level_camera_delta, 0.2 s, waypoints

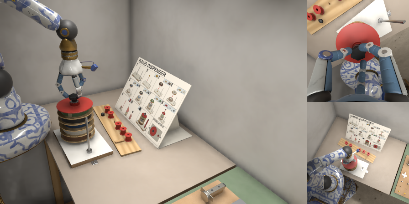R -302 457 937, 0 100 0, -51 -1 -86, 36, tips 0 -25 144, 24 -3 143, -13 25 143. Base. Camera 676, 2 46 89, 100 -4 0

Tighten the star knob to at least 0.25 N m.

R500498500500500500511t500492501i507512502m489500501 B500500500
